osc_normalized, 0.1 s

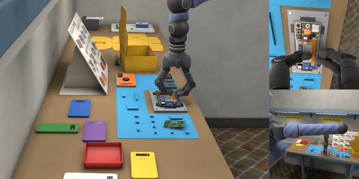R 713 -404 31, 0 0 -100, -96 -27 0, 12, tips 0 -18 158, 15 17 160, -15 17 160. Base. Camera 514 1228 622, 20 -92 -33, -97 -22 3

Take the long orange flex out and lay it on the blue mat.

[-0.001, 0.001, -0.014, 0.000, 0.000, 0.000, 0.84, 0.000, 0.000, 0.000, 0.000, 0.000, 0.000, 0.000, 0.000, 0.000, 0.000, 0.000, 0.000]
